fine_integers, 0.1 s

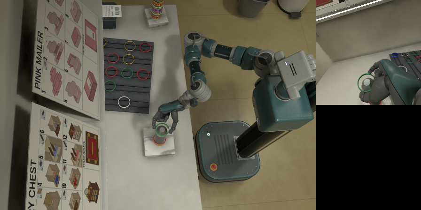R 527 62 209, 27 72 -64, 93 -36 0, 36, tips 15 11 124, 15 82 125, 6 43 68, -10 41 60, -21 41 54. Base. Camera 687 458 1514, -11 -36 -93, -99 10 8
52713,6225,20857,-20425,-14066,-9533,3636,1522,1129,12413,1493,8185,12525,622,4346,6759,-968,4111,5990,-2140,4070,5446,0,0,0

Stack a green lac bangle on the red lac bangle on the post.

52669,6089,17860,-20433,-14067,-9537,2137,1531,1568,12405,1549,7673,12482,620,4347,6750,-978,4125,6045,-2109,4068,5446,0,6,0
